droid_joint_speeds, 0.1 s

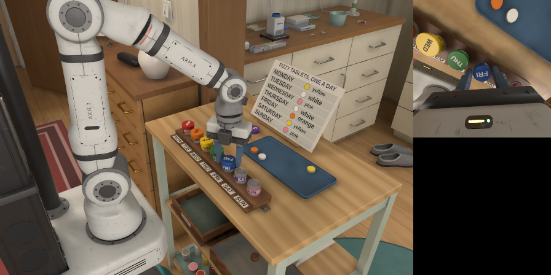R joints 16 -3 132 0 51 -52, 374 -92 53, 0 0 -100, 57 -82 0, 47. Torso joints 319. Base. Camera -87 -713 627, 45 71 -54, 84 -54 -2

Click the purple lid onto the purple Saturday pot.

[0.00, -0.13, -0.12, 0.00, 0.25, 0.00, 0.57, 0.000, 0.000, 0.000, 0.00]
